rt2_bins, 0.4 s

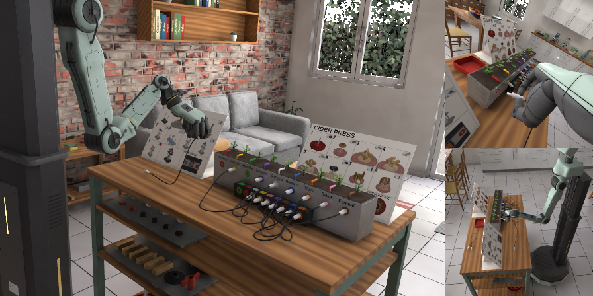R 543 -126 1047, 21 -13 -97, -2 -99 13, 0, tips 22 41 128, 25 66 130, 8 54 76, -13 51 67. Base. Camera -738 -1023 1468, 82 50 -28, 54 -84 5

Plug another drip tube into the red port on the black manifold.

0 105 61 132 114 131 111 255 128 128 128 128 128 128 128 128 128 128 128 128 128 128 128
